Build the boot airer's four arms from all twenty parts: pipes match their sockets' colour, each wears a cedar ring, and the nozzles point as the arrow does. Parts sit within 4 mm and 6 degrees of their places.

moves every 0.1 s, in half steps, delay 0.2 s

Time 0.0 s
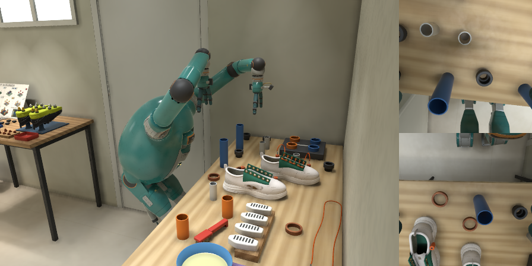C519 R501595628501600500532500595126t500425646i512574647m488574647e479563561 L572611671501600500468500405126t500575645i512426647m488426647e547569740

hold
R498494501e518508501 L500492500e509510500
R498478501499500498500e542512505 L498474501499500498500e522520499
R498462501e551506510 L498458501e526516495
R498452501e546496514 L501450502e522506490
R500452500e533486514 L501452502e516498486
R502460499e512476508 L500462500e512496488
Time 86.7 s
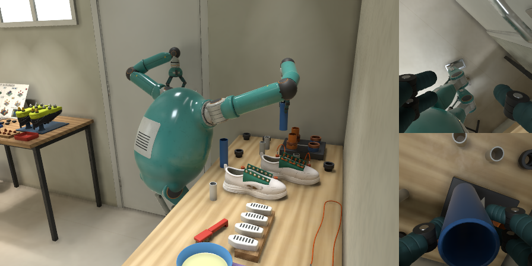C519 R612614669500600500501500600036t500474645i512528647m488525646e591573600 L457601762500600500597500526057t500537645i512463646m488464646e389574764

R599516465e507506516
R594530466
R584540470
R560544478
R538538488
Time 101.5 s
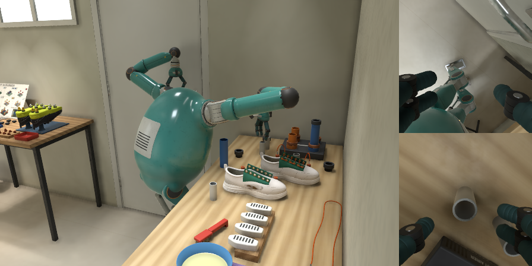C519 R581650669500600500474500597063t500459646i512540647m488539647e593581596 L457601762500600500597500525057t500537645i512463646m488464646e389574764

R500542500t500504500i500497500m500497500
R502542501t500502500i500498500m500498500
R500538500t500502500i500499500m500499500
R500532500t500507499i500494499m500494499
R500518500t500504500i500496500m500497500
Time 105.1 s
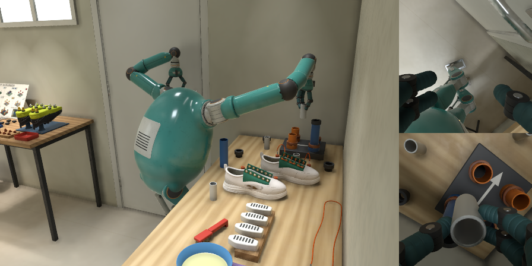C519 R634607658499600500474500597023t500480645i512521647m488519646e591573600 L457601762500600500597500526057t500537645i512463646m488464646e389574764

R554500489
R528502493
R508502498
hold
R500500500501500498500
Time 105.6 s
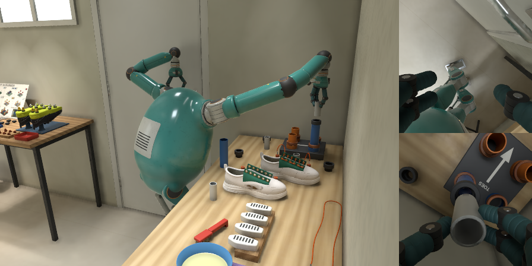C519 R649605655499600500474500597023t500480645i512521647m488519646e594573612 L457601762500600500597500525057t500537645i512463646m488464646e389574764

hold
R500502500
R498512499502500501500
R498522496502500504500
R498526496502500504500
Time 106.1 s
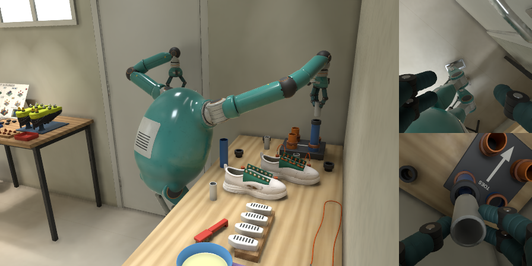C519 R649605655500600500474500597023t500480645i512521647m488519646e594573611 L457601762500600500597500525057t500537645i512463646m488464646e389574764

R498524499
R500524500e497504486
R500524500
R500524500
R498526499
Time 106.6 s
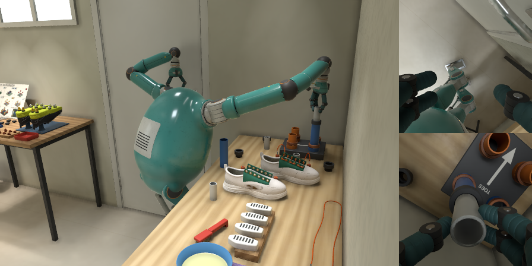C519 R649612654498600502474498597023t500480645i512521647m488519647e594575608 L457601762500600500597500526057t500537645i512463646m488464646e389574764

R500514500
R500504500
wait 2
Rt500510497i500491497m500493498
Rt500503499i500497499m500498499
Rt500499500i500501500m500501500
Rt500498500i500502500m500502500
Rt500497500i500503500m500503500
R500498500t500496500i500504500m500504500
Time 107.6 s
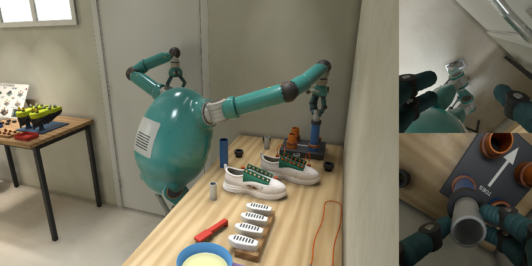C519 R648616654498600502474498597025t500479645i512522647m488521647e594577606 L457601762500600500597500526057t500537645i512463646m488464646e389574764

R500476500t500488500i500511500m500512500
R498450503t500482500i500516500m500517500
R485434517
R469432535
R451458557
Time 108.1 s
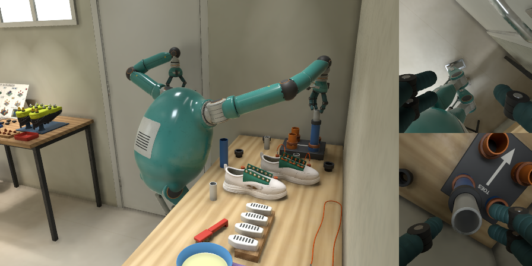C519 R648609655498600502474498597052t500465646i512534647m488534647e594575608 L457601762500600500597500526057t500537645i512463646m488464646e389574764

R439492568e495488509
R435524571498500499500
R439546565
R444564560
R449570556
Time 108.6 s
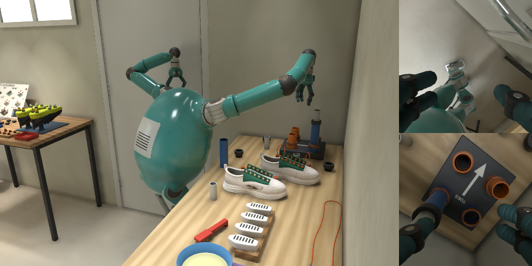C519 R633605672500600501474499597063t500459645i512540647m488539647e593571613 L457601762500600500597500525057t500537645i512463646m488464646e389574764

R452572555
R452574555500500500500e508516521
R450574554
R450572554
R452574555
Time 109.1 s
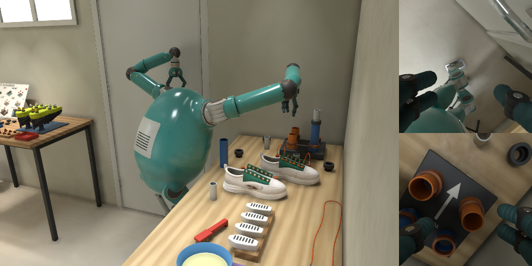C519 R621623686500600501474499597064t500459645i512540647m488539647e596577616 L457601762500600500597500525057t500537645i512463646m488464646e389574764

R452572555500500500500
R452572555
R450572554e503524549
R453570553e500522549
R455566550
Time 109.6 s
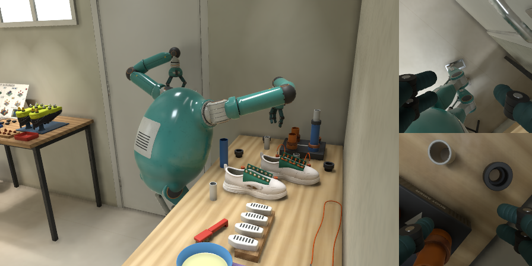C519 R606645703500600500474500597064t500459645i512540647m488539647e598584627 L457601762500600500597500526057t500537645i512463646m488464646e389574764

R463554541
R475538529
R487520513
hold
R500500500
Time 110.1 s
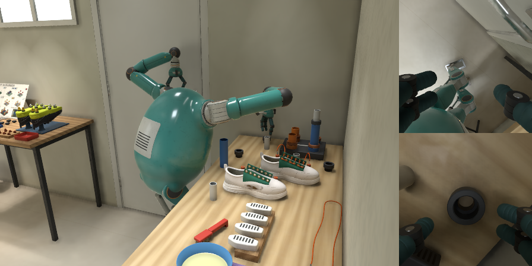C519 R596660714500600500474500597064t500459645i512540647m488539647e598590639 L457601762500600500597500526057t500537645i512463646m488464646e389574764

hold
R500504500498502499500t500503500i500497500m500497500
R500522500t500504500
R502542501500500500500t500503500
R502552501t500505499i500496499m500496499
R500546500t500501500i500499500m500499500
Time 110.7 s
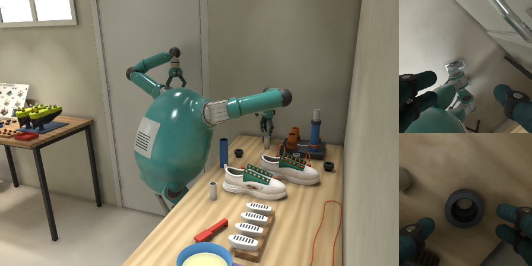C519 R596661714500600500475500597062t500460645i512539647m488539647e598592640 L457601762500600500597500525057t500537645i512463646m488464646e389574764

R501526498t500499500
R500508500i500501500m500501500
Rm500501500
hold
Rt500504500i500496500m500496500
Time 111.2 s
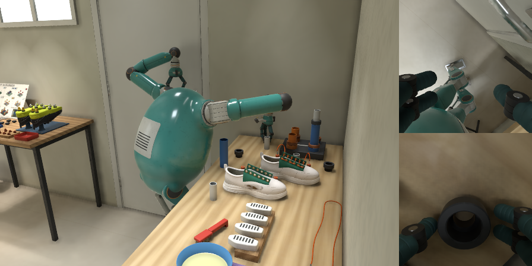C519 R596671714500600500475500597057t500462645i512537647m488536646e598597640 L457601762500600500597500526057t500537645i512463646m488464646e389574764

Rt500505500i500495500m500495500
R500500500500498500500i500495500
Rt500505500i500495500m500495500
R500500500500502500500t500505500i500495500m500495500
R500500500500502500500t500505500i500495500m500495500
Rt500499500i500499500m500495500
Rt500502500i500498500m500499500
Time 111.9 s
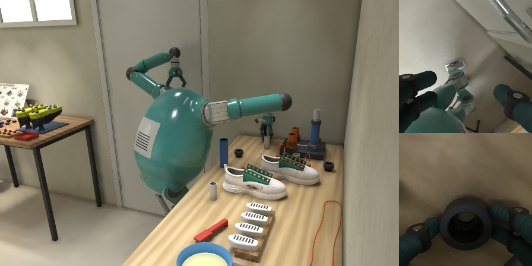C519 R596671714500600500474500597045t500468645i512531647m488530646e598597640 L457601762500600500597500526057t500537645i512463646m488464646e389574764

R501496498t500508498i500494498m500496499
R504478498t500514497i500491498m500493498e499482497
R510458495t500515496i500489497m500491497e499472490
R526440488m500490498e500470481
R541432479i500489498e501468472
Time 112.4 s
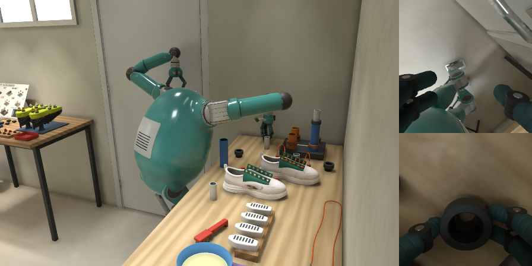C519 R597668713500600500474500597042t500470645i512529647m488528646e598595640 L457602762500600500597500526057t500537645i512463646m488464646e389574764

R550430472
R554428470
R556426471
R555430468
R560438467
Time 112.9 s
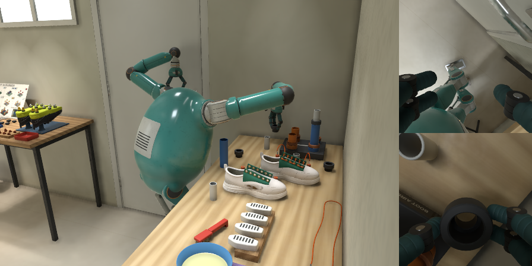C519 R609649707500600500475500597041t500470645i512529647m488528646e598587633 L457601762500600500597500526057t500537645i512463646m488464646e389574764

R567448464
R572466462e498486485
R571482461
R557494469
R539502479
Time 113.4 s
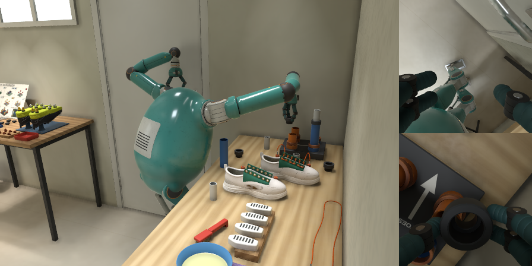C519 R627635697500600500475500597041t500470645i512529647m488528646e597582628 L457601762500600500597500526057t500537645i512463646m488464646e389574764

R518504490
R505502496501500498500
hold
R500500500
R500502500
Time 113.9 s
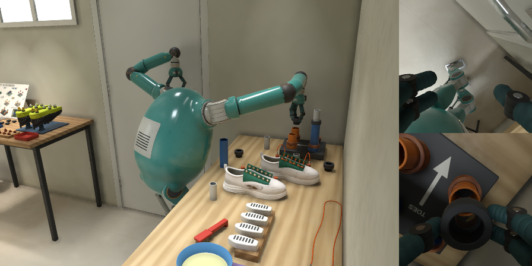C519 R634635692500600500475500597041t500470645i512529647m488528646e598583627 L457601762500600500597500526057t500537645i512463646m488464646e389574764

R496512500
R493520496499500502500
R495524497
R498524499
R500524500
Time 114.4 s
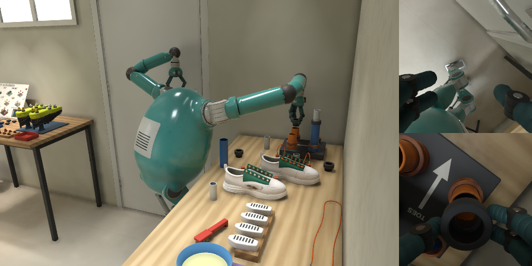C519 R633638692500600500475500597041t500470645i512529647m488528646e598584626 L457601762500600500597500526057t500537645i512463646m488464646e389574764

R500522500
R500522500
R499522502
R499514502
hold
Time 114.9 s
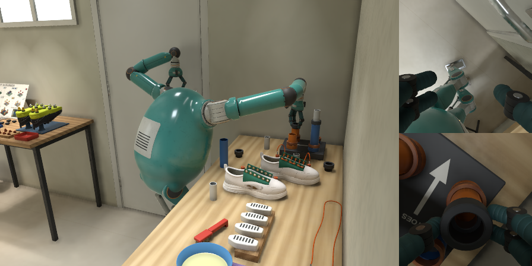C519 R633645692500600500475500597041t500470645i512529647m488528646e599586625 L457601762500600500597500525057t500537645i512463646m488464646e389574764

hold
Rt500510498i500491498m500492498
R500502500500498500500t500503499i500497499m500497499
Rt500499500i500501500m500501500
R500502500500500500500t500498500i500502500m500502500
R501502498500502500500t500497500i500504500m500504500
R501496498t500496500i500505500m500505500
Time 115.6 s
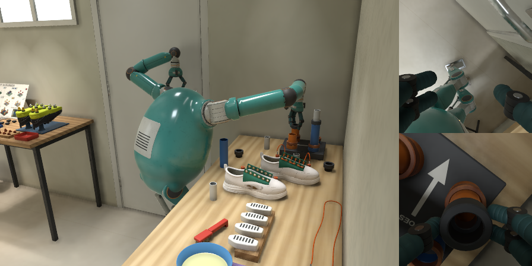C519 R633646692500600500474500596043t500469645i512530647m488528646e599587625 L457601762500600500597500526057t500537645i512463646m488464646e389574764

R500476500t500491500i500509500m500510500
R494456501e496478502
R469452500e494470487
R441464497e493476472
R423492492e496486465
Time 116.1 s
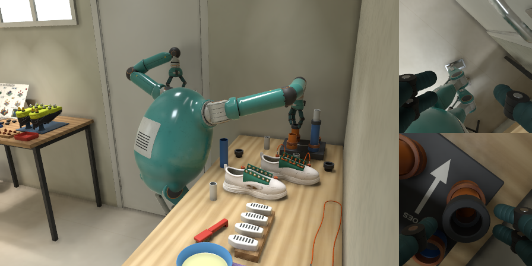C519 R633642692500600500475500597056t500463645i512536647m488536646e598585625 L457601762500600500597500526057t500537645i512463646m488464646e389574764

R411518492e498494466
R410536494
R412542495499500502500
R414542494
R420540496
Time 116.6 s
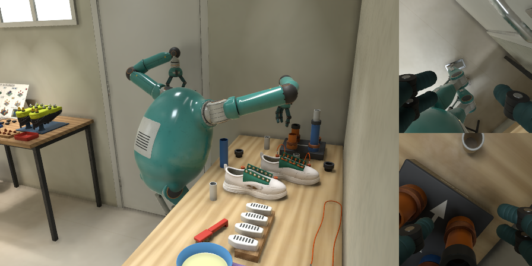C519 R612641691501600501475500597064t500459645i512540647m488540646e597582617 L457601762500600500597500525057t500537645i512463646m488464646e389574764

R437532496
R454522498
R478512498
R493504500
hold
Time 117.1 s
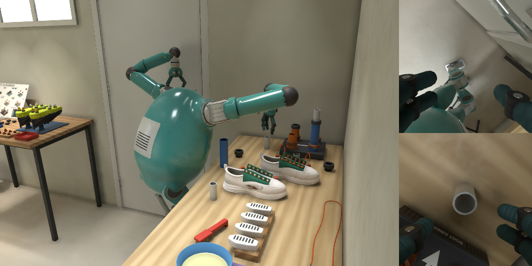C519 R592650690500600500475500597064t500459645i512540647m488540646e598584615 L457601762500600500597500526057t500537645i512463646m488464646e389574764

hold
R501516498t500504500i500496500m500496500
R501532498t500512500i500488500m500488500e501504506
R500540500t500504500i500497500m500497500e502510508
R500540500t500502500i500498500m500498500
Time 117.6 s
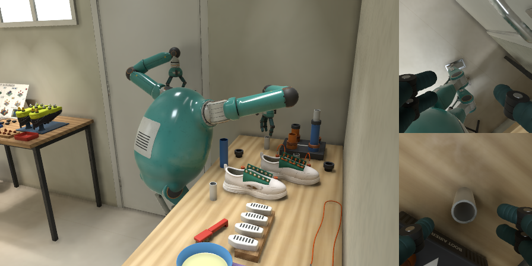C519 R591653689500600500474500597061t500460645i512539647m488538646e598585615 L457601762500600500597500526057t500537645i512463646m488464646e389574764

R501538498t500505500i500495500m500495500
R500532500t500506499i500495499m500495499
R500518500t500503500i500497500m500497500
R500506500t500502500i500498500m500498500
Rt500506499i500495499m500495500
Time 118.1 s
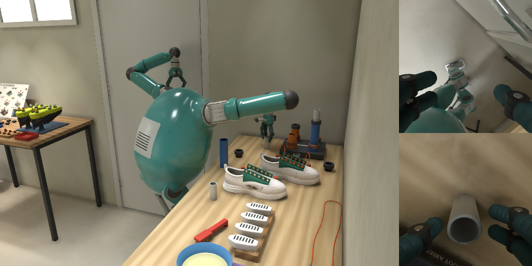C519 R591663689500600500474500597043t500470645i512530646m488530646e599589616 L457601762500600500597500526057t500537645i512463646m488464646e389574764

Rt500501500i500499500m500499500
Rt500502500i500497500m500498500
Rt500503501i500496501m500496501
Rm500496500
Rt500504500i500495500m500496500
Rt500505500i500495500m500495500
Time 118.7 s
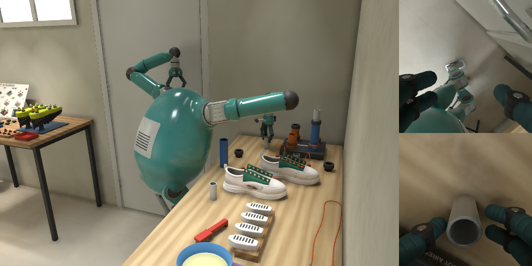C519 R591663689500600500474500597037t500473645i512527646m488527646e599589616 L457601762500600500597500526057t500537645i512463646m488464646e389574764

Rt500505500i500494500m500495500
Rt500505500i500495500m500495500
Rt500499500i500499500m500495500
Rt500504499i500497499m500498499
Rt500509497i500493498m500495498
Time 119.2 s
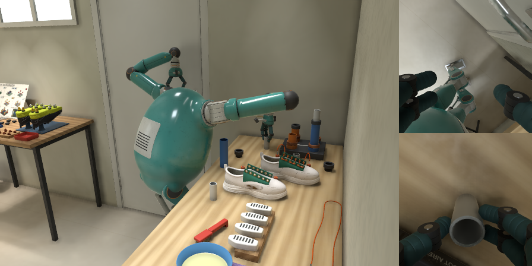C519 R591663690500600500474500597026t500478646i512521647m488521647e599589616 L457601762500600500597500525057t500537645i512463646m488464646e389574764

R502496501t500515495i500490497m500492497
R504478500m500491497
R512454500t500514495i500489496m500490497
R529434502t500513495i500488496
R546424505
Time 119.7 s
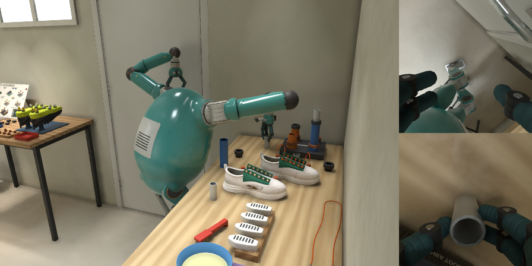C519 R592661690500600500474500597023t500480645i512520647m488520646e599588616 L457601762500600500597500526057t500537645i512463646m488464646e389574764

R555420506e492468505
R558418505
R561418504
R561420504
R564426507
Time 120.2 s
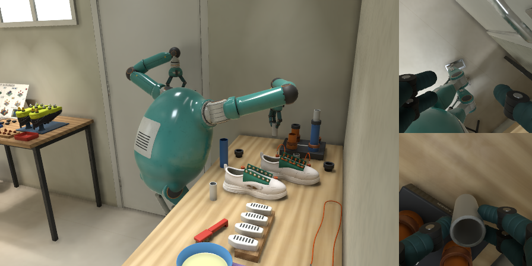C519 R604640690500600500475499597023t500480645i512520647m488520646e597581616 L457601762500600500597500526057t500537645i512463646m488464646e389574764

R571434506
R580454507
R585474507
R567498506e499502537
R543512503e499504521
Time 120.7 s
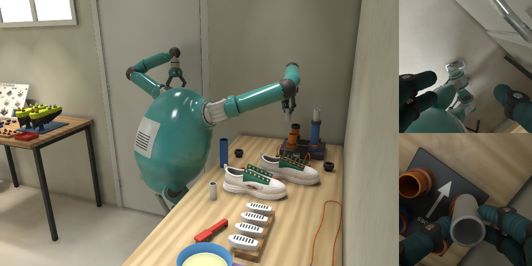C519 R623622692499600500475500597023t500480645i512520647m488520646e596577624 L457601762500600500597500526057t500537645i512463646m488464646e389574764

R521510501e499502506
R507504500
hold
hold
R497512498502500501500
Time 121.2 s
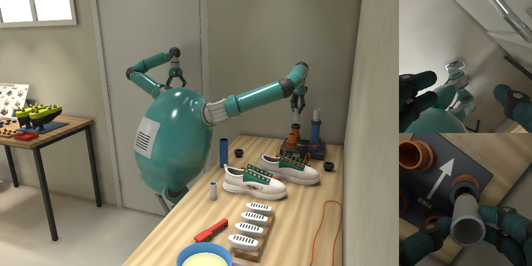C519 R634622692500600500475500597023t500480645i512520647m488520646e596577629 L457601762500600500597500526057t500537645i512463646m488464646e389574764

R494524494503500502500
R496526495
R499522497
R500524500
R499526502
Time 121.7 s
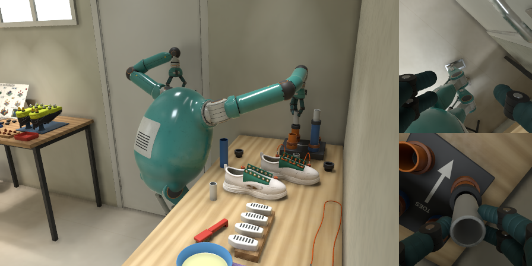C519 R633627692499600501474498597023t500480645i512520647m488520646e597579627 L457601762500600500597500526057t500537645i512463646m488464646e389574764

R500524500
R500524500
R498516499
hold
R500504500
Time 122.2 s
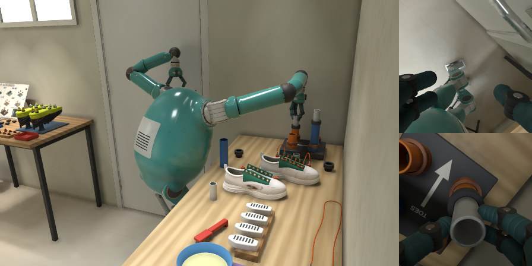C519 R633633692499600501475498597023t500480645i512520647m488520646e598582626 L457601762500600500597500526057t500537645i512463646m488464646e389574764

hold
Rt500509497i500491497m500493498
Rt500503499i500497499m500497499
Rt500499500i500501500m500501500
Rt500498500i500502500m500502500
Rt500497500i500503500m500503500
Rt500496500i500504500m500504500
R500496500t500488500i500512500m500512500
R500476500t500483500i500517500m500517500
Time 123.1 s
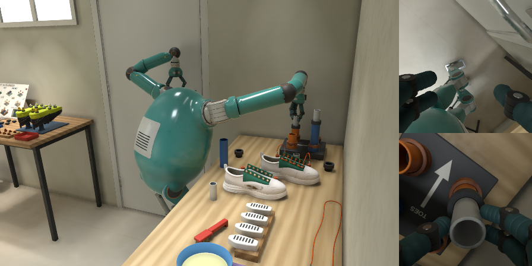C519 R633634692499600501475498597029t500477645i512523647m488522646e598583626 L457601762500600500597500526057t500537645i512463646m488464646e389574764

R496454502
R473444509
R447450517e491470499
R425476522e493474493
R412508525
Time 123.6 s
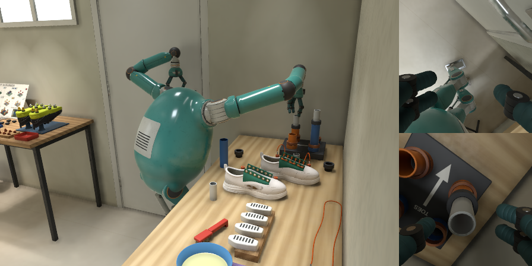C519 R629624693499600502474498597062t500460645i512539647m488539646e597579626 L457601762500600500597500526057t500537645i512463646m488464646e389574764

R410530527
R410538527498500499500
R410542527
R412540528
R413542526
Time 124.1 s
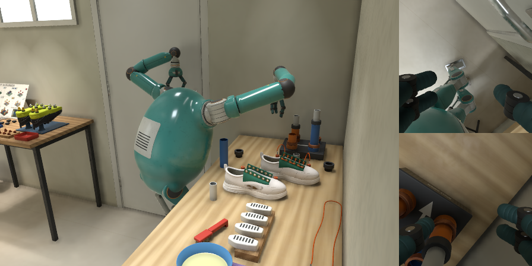C519 R605629701500600501474499597063t500459645i512540647m488540646e596577626 L457601762500600500597500525057t500537645i512463646m488464646e389574764

R413546526e498504534
R413548526
R415546527500500500500
R416548526
R416546526
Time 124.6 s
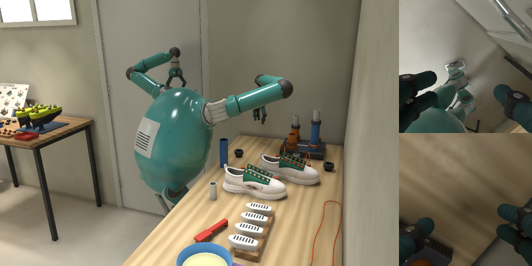C519 R581641708500600501474499597063t500459645i512540647m488540646e596579633 L457601762500600500597500526057t500537645i512463646m488464646e389574764

R419546525
R424544524e484514561
R438536521500500500500
R456524515500500500500
R478514505
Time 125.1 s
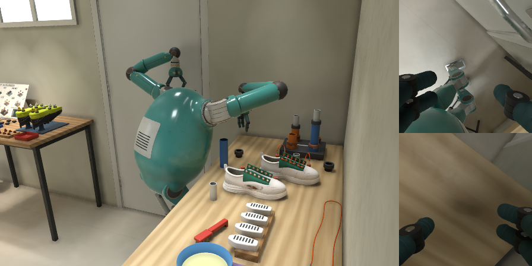C519 R559654715500600500474500597063t500459645i512540647m488540646e594584648 L457602762500600500597500526057t500537645i512463646m488464646e389574764

hold
R500500500
hold
B499499499
B492496490
B479491473
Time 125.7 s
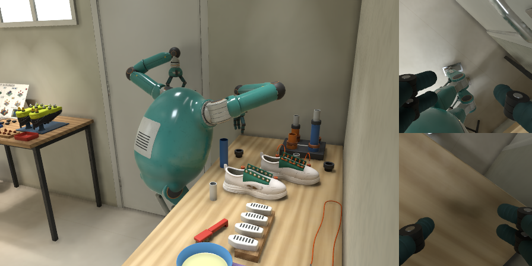C519 R555656717500600500474500597063t500459645i512540647m488540646e592585653 L457601762500600500597500525057t500537645i512463646m488464646e389574764

B465486456
B456482445
B452481440
B454482442
B461485451
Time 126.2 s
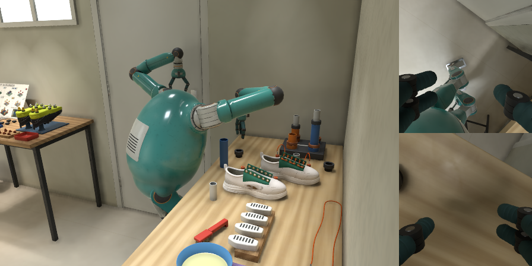C519 R553656688500600500488500599063t500459645i512540647m488540646e583585626 L463601748500600500599500511057t500537645i512463646m488464646e395574760

B473489466
B488495484
hold
hold
hold
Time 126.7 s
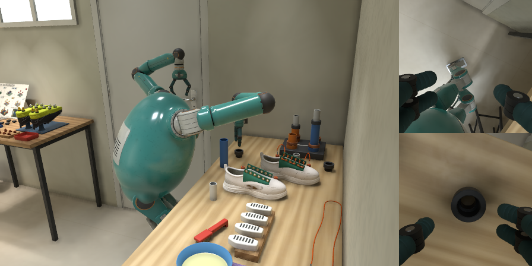C519 R547656662501600501502499600063t500459645i512540647m488540646e566585591 L465601733500600500600500498057t500537645i512463646m488464646e402574754

hold
hold
hold
hold
R498504499500500494500
